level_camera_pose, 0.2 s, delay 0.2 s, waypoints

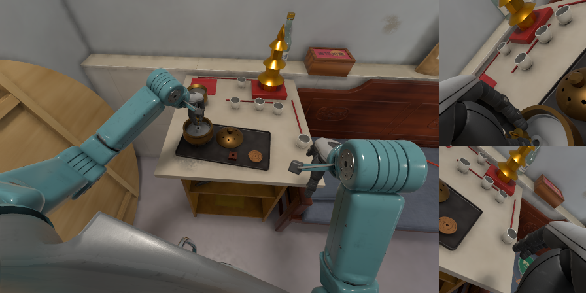R 222 397 229, 0 100 0, 35 0 94, 96, tips 15 -12 123, 21 106 124, 4 106 125. L -81 466 485, 0 100 0, -35 0 -94, 9, tips 15 -33 124, 24 -56 126, 6 -59 125. Base. Camera 588, 0 79 61, 100 0 0
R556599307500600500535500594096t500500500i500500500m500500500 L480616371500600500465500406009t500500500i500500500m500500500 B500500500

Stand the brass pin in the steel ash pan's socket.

L479617371500600500465500406000t501487495i498508497m500506497 B499500500
